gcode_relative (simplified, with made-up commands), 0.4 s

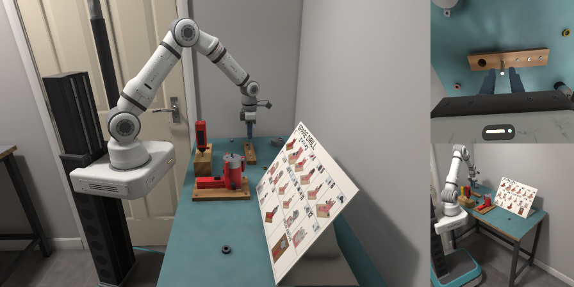R 473 368 98, 0 0 -100, 25 -97 0, 26. Camera 667 -790 564, -28 88 -39, 96 28 -5

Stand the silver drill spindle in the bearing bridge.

G91 G1 X-0.2 Y-0.1 Z-26.8
